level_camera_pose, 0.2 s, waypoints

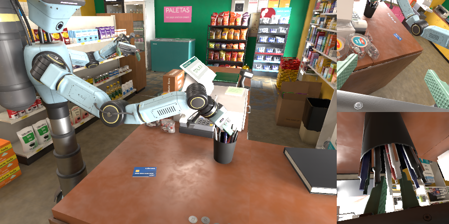R 224 396 718, 63 74 23, -35 0 94, 21. L -233 217 1304, 31 35 -88, -85 -30 -42, 110. Camera 1450, 0 41 91, 100 0 0
R556599430563574523465500594021 L442554576531535412415470458110

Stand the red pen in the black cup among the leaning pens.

R554594429563574523465500594024
